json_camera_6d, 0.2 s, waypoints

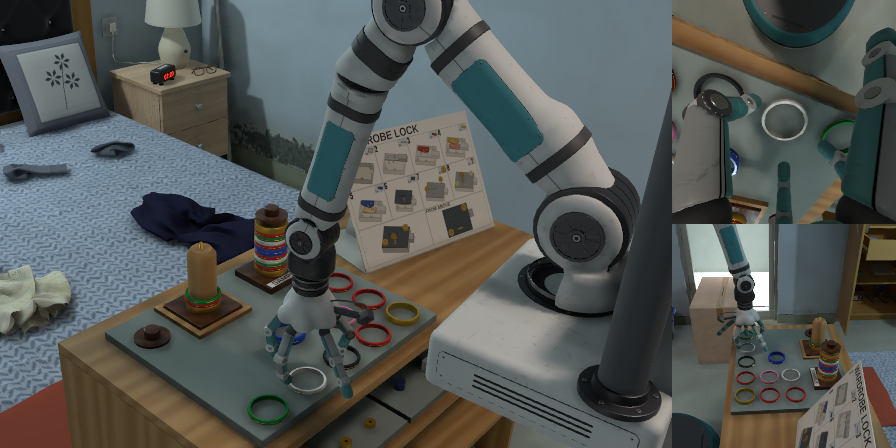R -50 237 1355, -5 88 47, -95 9 -28, 92, tips 0 -54 146, 112 -36 129, 32 43 147, -32 44 147, -113 -36 129. Base. Camera 908, 5 -88 -47
{"arm": {"position": [-0.050, 0.237, 1.355], "rotation": [0.292, 0.459, -0.839, -0.955, 0.094, -0.281], "gripper": 0.092, "thumb": [0.000, -0.054, 0.146], "index": [0.112, -0.036, 0.129], "middle": [0.032, 0.043, 0.147], "ring": [-0.032, 0.044, 0.147], "little": [-0.113, -0.036, 0.129]}, "base": [0.000, 0.000, 0.000]}

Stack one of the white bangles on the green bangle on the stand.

{"arm": {"position": [-0.048, 0.246, 1.358], "rotation": [0.293, 0.458, -0.839, -0.955, 0.094, -0.282], "gripper": 0.092, "thumb": [0.000, -0.054, 0.146], "index": [0.112, -0.037, 0.130], "middle": [0.032, 0.043, 0.147], "ring": [-0.032, 0.044, 0.147], "little": [-0.113, -0.036, 0.129]}, "base": [0.000, 0.000, 0.000]}
